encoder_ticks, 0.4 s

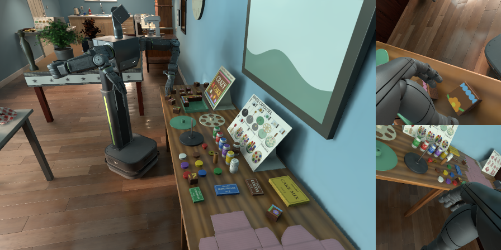R joints 125 104 -114 134 -108 72 -148, 392 -379 289, 0 0 -100, 100 0 0, 81, tips 13 -10 103, 18 89 104, 3 90 105, -11 90 102, -24 88 86. L joints 82 59 -113 120 78 -45 -17, 377 174 82, -5 24 -97, -18 95 24, 57, tips 12 -4 105, 20 -74 106, 5 -74 105, -8 -34 55, -18 -33 50. Torso joints 775. Base. Camera 1364 -1234 806, -42 74 -53, 87 50 2
3476,3233,754,3569,822,2862,367,81,13,-10,103,18,89,104,3,90,105,-11,90,102,-24,88,86,2986,2716,761,3417,2936,1538,1852,57,12,-4,105,20,-74,106,5,-74,105,-8,-34,55,-18,-33,50,775,0,0,2048

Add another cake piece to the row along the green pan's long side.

3475,3233,754,3570,821,2862,367,81,13,-10,103,18,89,104,3,90,105,-11,90,102,-24,88,86,2967,2727,749,3439,2901,1549,1840,58,12,-4,105,20,-74,106,5,-75,105,-8,-34,55,-18,-33,49,775,0,0,2048
